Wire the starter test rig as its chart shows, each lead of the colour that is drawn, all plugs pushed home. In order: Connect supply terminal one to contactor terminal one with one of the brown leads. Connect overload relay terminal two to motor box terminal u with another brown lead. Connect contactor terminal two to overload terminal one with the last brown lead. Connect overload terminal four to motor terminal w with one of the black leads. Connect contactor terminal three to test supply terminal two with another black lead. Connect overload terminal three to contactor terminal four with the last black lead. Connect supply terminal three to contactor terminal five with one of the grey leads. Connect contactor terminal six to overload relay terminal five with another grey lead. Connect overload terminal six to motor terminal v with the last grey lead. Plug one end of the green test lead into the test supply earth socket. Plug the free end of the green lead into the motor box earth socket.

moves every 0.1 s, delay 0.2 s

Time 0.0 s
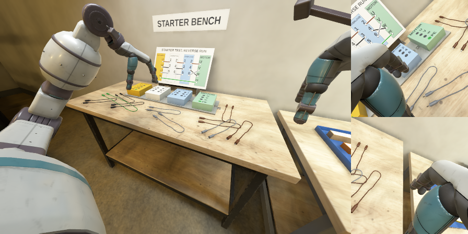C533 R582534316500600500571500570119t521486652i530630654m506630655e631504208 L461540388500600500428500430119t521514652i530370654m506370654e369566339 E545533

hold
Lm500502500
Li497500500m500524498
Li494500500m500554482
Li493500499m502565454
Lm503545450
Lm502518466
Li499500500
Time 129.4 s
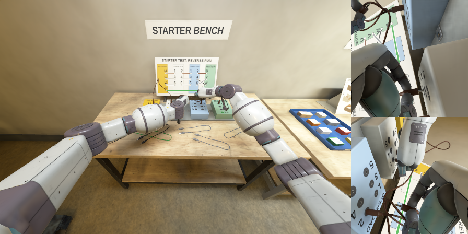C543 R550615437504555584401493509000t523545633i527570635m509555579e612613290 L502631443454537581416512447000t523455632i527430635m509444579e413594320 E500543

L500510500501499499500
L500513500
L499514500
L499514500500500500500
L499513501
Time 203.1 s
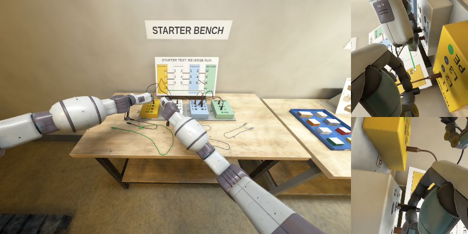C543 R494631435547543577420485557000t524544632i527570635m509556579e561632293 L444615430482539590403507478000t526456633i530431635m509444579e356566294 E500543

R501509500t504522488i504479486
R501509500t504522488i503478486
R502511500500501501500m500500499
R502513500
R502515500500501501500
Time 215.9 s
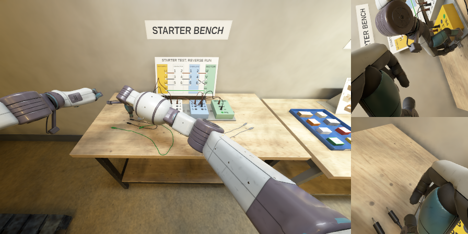C543 R423639410495600499481500598011t524536633i526581635m509554593e528592323 L387581378456542580413504450011t524464633i526419635m509445593e326542229 E500543

R501523500e502493504
R500521500e501493504 L501500500
R500516500e500494503
R499510500e500495502
Re500497501
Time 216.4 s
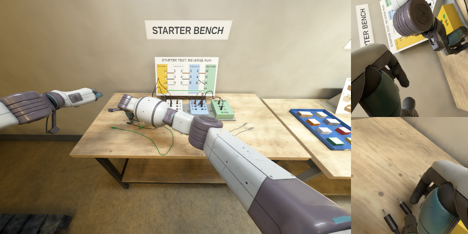C543 R421652409496600499481500598011t524536633i526581635m509554593e528588325 L387581378456542580413504450011t524464633i526419635m509445593e326542229 E500543

hold
R500500500
hold
hold
hold
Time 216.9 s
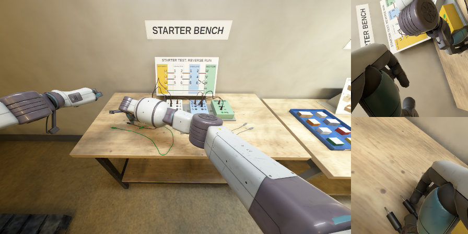C543 R421654409495600499481500598011t524536633i526581635m509554593e528587325 L387581378456542580413504450011t524464633i526419635m509445593e326542229 E500543

hold
R500502500e500497501
R500503500e500495502
R500503500e500496502
hold
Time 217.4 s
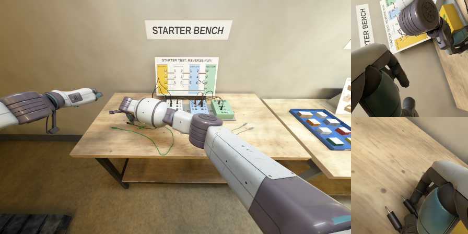C543 R421655409495600499481500598011t524536633i526581635m509554593e528586325 L387581378456542580413504450011t524464633i526419635m509445593e326542229 E500543

Rt501500501
Ri500500501
hold
Rt500503500i500497501
Rt500504500i500496501
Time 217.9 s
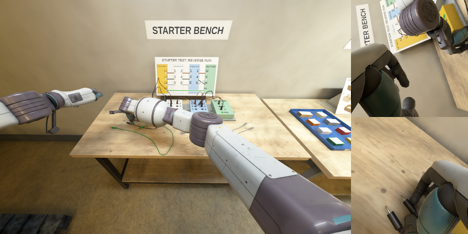C543 R421655409495600499481500598011t524536633i526580635m509554593e528585326 L387581378456542580413504450011t524464633i526419635m509445593e326542229 E500543

Ri500495500
Rt500503500i500495500
Ri500495501
Rt500503500i500496501
Rt500499500i500500501
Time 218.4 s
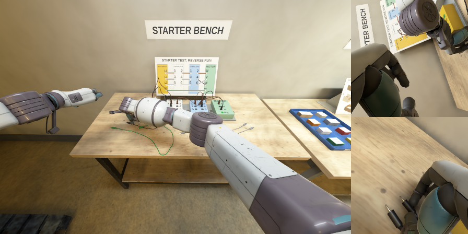C543 R421655409495600499481500598005t524539633i527576635m509554593e528585326 L387581378456542580413504450011t524464633i526419635m509445593e326542229 E500543

Rt501504498i501496498m500500499
Rt501508497i501493497m500499496
Rt502510496i502491496
Rm500500496
Rt501509497i501492497m500500496
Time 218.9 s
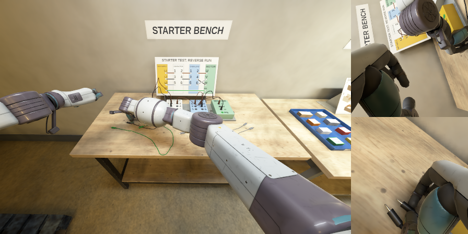C543 R421655409495600499481500598001t524541633i527571634m509554592e528585326 L387581378456542580413504450011t524464633i526419635m509445593e326542229 E500543

Rm500500496
Rm500500496
Rt502510496i502492496m500500496
hold
Rm500500497
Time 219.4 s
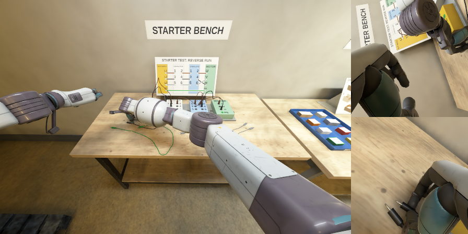C543 R421655409495600499481500598000t523543633i527569635m509554584e528585326 L387581378456542580413504450011t524464633i526419635m509445593e326542229 E500543

hold
Rm500501498
hold
Ri501491496m500502498
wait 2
R500494500
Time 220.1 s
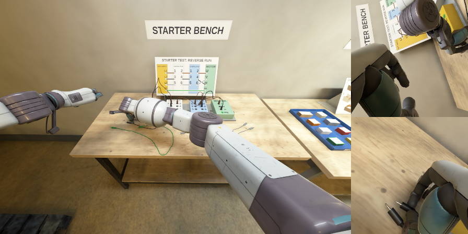C543 R421655409495600499481500598000t524543633i528569635m509555580e528585326 L387581378456542580413504450011t524464633i526419635m509445593e326542229 E500543

R500485499
R498471498500498500500
R497461495499495500500e510474511
R496451494500493500500e512462515
R495445492500491500500e512462513
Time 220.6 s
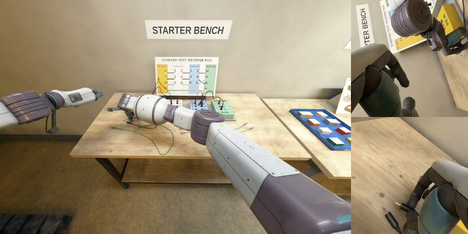C543 R420647408495600499480500598000t523543633i528569635m509556578e529583327 L387581378456542580413504450011t524464633i526419635m509445593e326542229 E500543

R491444488499491500500e509469510
R490443486499491500500e507464510
R488446482499491500500e505459509
R484442479498491499500e498457507 Li500499501
R483447477498492498500e494466503
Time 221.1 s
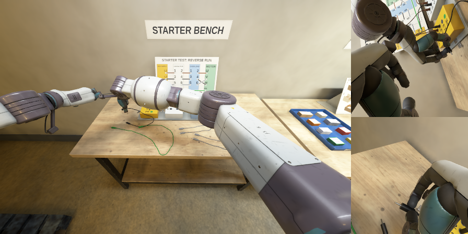C543 R417623404495600499466499594000t523543633i528569635m509556578e536566333 L387580378457542580413505450011t524464633i526420635m509445593e326542229 E500543

R482449475499492498500e490463503
R481447476500492499500e493455502
R483449476499491499500e493459501
R486450475499491499500e494460500
R491449476499491500500e500458499
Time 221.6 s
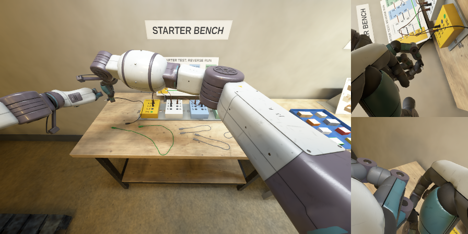C543 R408593391495600498450499587000t523543633i528569635m509556578e535546335 L387581378456542580413505450011t524464633i526419636m509445593e326542229 E500543

R505450477500490500500e513463500
R520454476499489501500i501490494e529475501
R537463480499489500500t504510496i501488493e544486502
R551473488499490500500i501494497e553493502
R557482491498491500500e557499501
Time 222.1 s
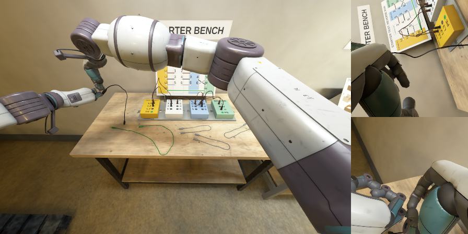C543 R410569379496600497436499577000t524548631i528565633m509556578e539528336 L387581378457542580413505451011t524464633i526420635m509445593e326542229 E500543

R547485493499493500500i501494497e548500499
R525492496499496500500t501507497i501493497e524501499
Re507501499
Rt502507497
Rt501505498i501495498m500500498
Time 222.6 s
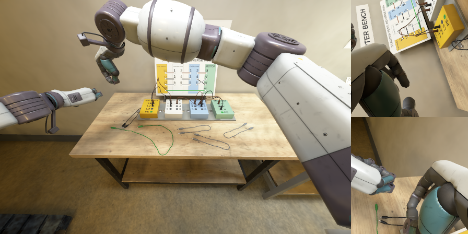C543 R429561375496600497427499569000t524549632i528564634m509556578e561526335 L387580378456542580413504450011t524464633i526419636m509445593e325542229 E500543

Rt501501500i500499500m500501497
Rt501500500i500501500m500499501
R502500500m500498505 L501499500
Rm500498507
Ri500499500
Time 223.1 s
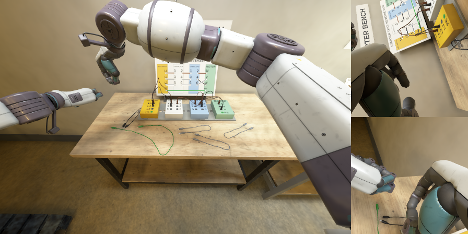C543 R429562375496600496427500569000t524548632i528565635m509557576e562526335 L387581378456542580413504450011t524464633i526419636m509445593e326542229 E500543

Rm500500503 Lt500501500i500499500
R502508499503499498500t500499500i500501500m500500503 L502505501497503501500
R506519496508499495500t500494501i499507500m500500506 L505510503494508503500
R509530494512498492500t500490501i498513500m499500507 L507515504491512504500
R509534493514498490500t500490501i498513501m499500507 L509518505489514505500
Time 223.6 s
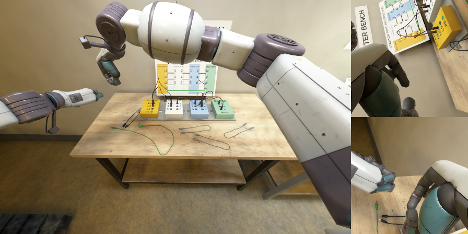C543 R430564375498600499427500568000t524547632i528566635m509554585e562526336 L388582378458543580412502452012t524465633i526419636m509445593e326543230 E500543

R510537493515498489500m500500503e500497500 L509519505488514505500
R510538493515498489500m500500502e498497500 L509519506488515505500
R511539493515498489500i500501500e497499500 L510519506488515505500
R510538492515498490500e494501500 L511519506488515505500
R511539492515498489500 L511519506488515505500
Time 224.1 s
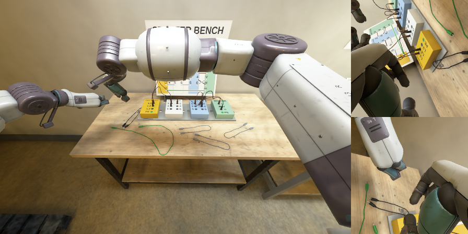C543 R435580373514597521425497566010t524537633i526580636m509554592e563526335 L392590381471554579404489473012t524465633i526419636m509445593e327544236 E500543

R511539493515497489500 L511517507488515505500
R510539493515497489500 L513516508488515505500
R510540493515498489500e485508502 L514515509488515505500
R511540493515498489500e482508502 L515514509488515506500
R511539493514498490500e481510501 L516513509488515506500
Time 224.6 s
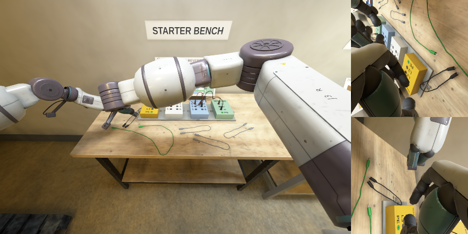C543 R442601370531582548421494561011t524536633i526581636m508554593e559529336 L400601384488568572403477506012t524465633i526419636m509445593e330547250 E500543

R511537493514498490500e481513501 L517513509488514506500
R510536494514498490500e479514501 L517513510488514505500
R510537494514498490500e483528501 L515516509488514505500
R510536494513498490500e491544500 L513516509488515505500
R510534495512498491500e497550498 L511517508489515506500
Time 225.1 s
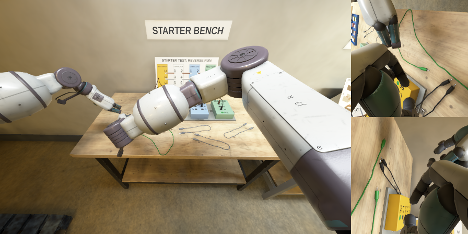C543 R448619367541561567417494556011t524536633i526581636m508554593e549535337 L408608388499581559411472536012t524465633i526419636m509445593e337549269 E500543

R509531495511498492500e499547497 L510519507488514506500
R506520497508499495500e499530497 L509519506488514506500
Re499514498 L508521505488514506500
R500501500501500499500 L507522505489515506500
L507522505489515506500
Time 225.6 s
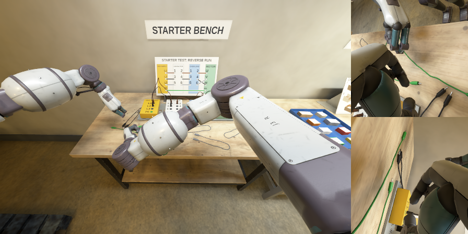C543 R452632365546543578415495553011t524536633i526581636m508554593e547555336 L414618390504591541427475563012t524465633i526418636m509445593e348552287 E500543

L508523505488514506500
L508522506488514507500
L508522506489514507500e537504535
L508522506489515506500
L508522506489515506500
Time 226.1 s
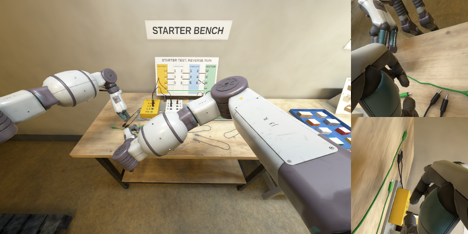C543 R452632366547542578415496553011t524536633i526581636m508554593e547556336 L417629392503598521448484584012t524465633i526419636m509445593e363556304 E500543

L508523505489515506500
L508521505490513506500
L507518504491511506500
L504513503494508505500
hold
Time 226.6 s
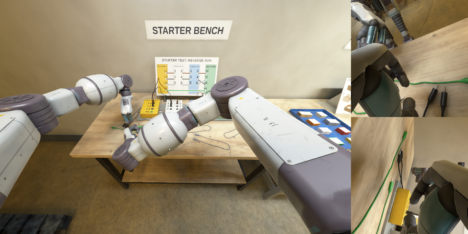C543 R452632366547542578415496553011t524536633i526581636m508554593e547556336 L421640394498600502472497596012t524465633i526419636m509445593e384560319 E500543

hold
hold
hold
R500500500 L497502499500494500500t500498500i500503500
L495504499500487500500t500495500i500505500
